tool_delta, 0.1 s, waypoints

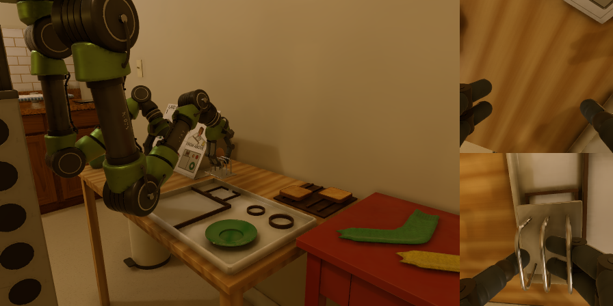R -30 313 1026, 13 99 11, -74 17 -65, 14, tips 0 -15 145, 12 17 147, -12 16 146. L -271 331 1153, 0 100 0, 89 0 -45, 84, tips 0 51 145, 12 -50 147, -12 -50 147. Base. Camera 1201, 0 27 96, 100 2 0

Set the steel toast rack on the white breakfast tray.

R501511549500500500486t500505499i500496499m500497499 L500500500500500500501t500500500i500500500m500500500 B500500500
